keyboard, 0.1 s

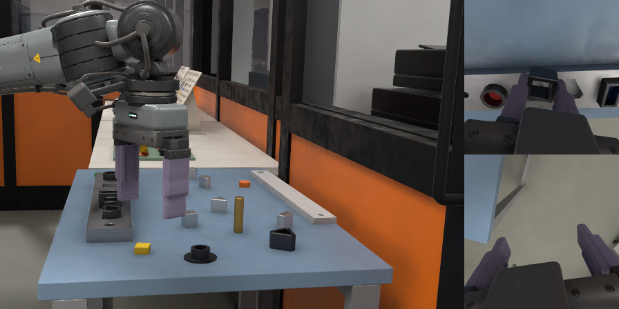R -99 181 704, 0 100 0, 67 0 -74, 94. L -234 262 1300, 1 100 0, -3 0 -100, 36. Base. Camera 333, 1 17 99, 100 -3 0

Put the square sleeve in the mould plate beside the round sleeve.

L> a11 f1 w2 q3 x10
